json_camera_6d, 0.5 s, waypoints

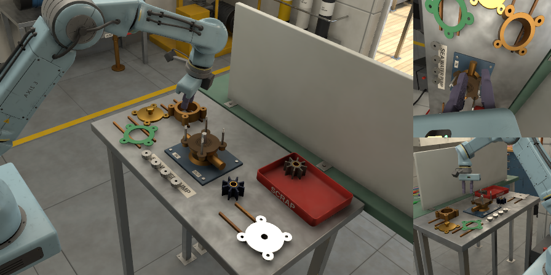R -45 -105 1108, -25 71 65, 39 -54 75, 27. Base. Camera 717, 4 -80 -60
{"arm": {"position": [-0.045, -0.105, 1.108], "rotation": [-0.887, -0.441, 0.137, 0.385, -0.544, 0.745], "gripper": 0.027}, "base": [0.000, 0.000, 0.000]}

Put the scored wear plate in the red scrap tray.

{"arm": {"position": [-0.016, -0.049, 1.032], "rotation": [-0.350, -0.836, 0.423, 0.917, -0.214, 0.336], "gripper": 0.030}, "base": [0.001, 0.000, 0.000]}
